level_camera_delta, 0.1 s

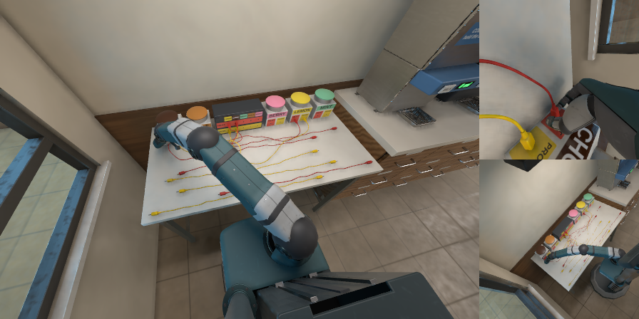R -413 698 615, 8 70 71, -90 35 -24, 8, tips 19 31 124, 15 65 125, 7 44 64. Base. Head -12 55. Camera 733, 0 82 57, 100 0 0

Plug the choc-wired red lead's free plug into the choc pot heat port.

R499500500500500500503t497497500i499502500m500499508 B500500500 E501500
